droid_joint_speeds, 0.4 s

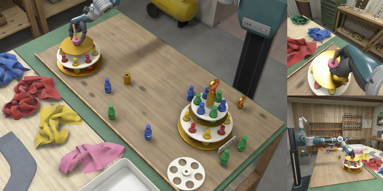R joints 84 75 -83 63 -124 57 -93, 595 -663 156, 43 7 -90, 17 -99 0, 23, tips 14 20 124, 15 71 126, 7 45 62, -10 43 56, -22 41 51. Torso joints 618. Base. Camera 1451 390 1193, -54 -41 -74, -60 80 0

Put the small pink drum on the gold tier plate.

[0.00, 0.00, 0.00, 0.00, 0.00, 0.00, 0.00, 0.63, 0.000, -0.029, 0.000, 0.000, 0.032, 0.001, 0.000, -0.003, 0.015, 0.000, 0.000, 0.008, 0.001, -0.004, 0.007, 0.000, 0.000, 0.000, 0.000]
